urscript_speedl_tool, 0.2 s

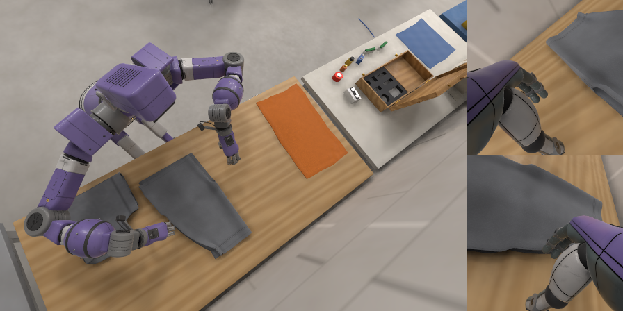R -197 977 -13, -14 99 -5, 95 15 28, 70, tips 15 5 124, 21 89 125, 4 89 126, -13 90 122. L 74 918 308, 0 100 0, -50 0 86, 69, tips 15 -5 125, 21 -89 126, 4 -89 126, -13 -89 122. Base. Camera 1868, 11 94 31, 99 -12 0

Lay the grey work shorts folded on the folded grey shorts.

speedl(in_tool([0.018, 0.023, -0.018, -0.08, 0.05, 0.46]), a=5) # right
rq_move(68) # right
set_thumb([0.000, 0.000, 0.000]) # right
set_index([0.000, 0.000, 0.000]) # right
set_middle([0.000, 0.000, 0.000]) # right
set_ring([0.000, 0.000, 0.000]) # right
speedl(in_tool([0.062, -0.045, 0.013, 0.00, 0.00, -0.05]), a=5) # left
rq_move(70) # left
set_thumb([0.000, 0.000, 0.000]) # left
set_index([0.000, 0.000, 0.000]) # left
set_middle([0.000, 0.000, 0.000]) # left
set_ring([0.000, 0.000, 0.000]) # left
set_base([0.000, 0.000, 0.00])
